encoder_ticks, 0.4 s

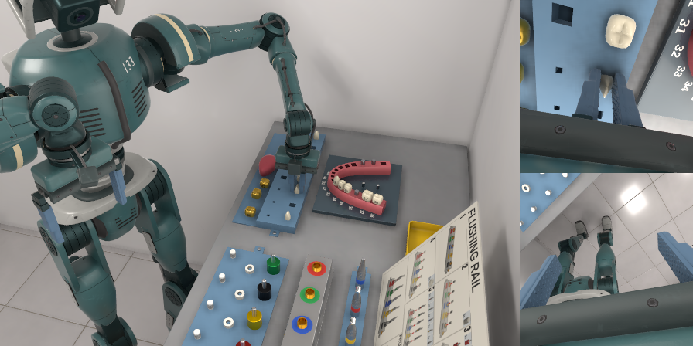R joints 126 54 -100 118 -62 98 -116, 358 -213 370, 0 0 -100, 0 -100 0, 110. L joints 56 81 -87 116 70 -65 -25, 332 377 39, 1 0 -100, 90 44 1, 15. Torso joints 500. Base. Camera 982 -467 923, -54 58 -62, 74 67 -3
3484,2667,912,3389,1339,3161,723,110,2690,2967,1055,3364,2849,1308,1764,15,500,0,0,2048

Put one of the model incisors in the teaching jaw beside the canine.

3484,2668,912,3390,1339,3161,723,110,2703,2982,1070,3381,2866,1286,1761,0,500,0,0,2048
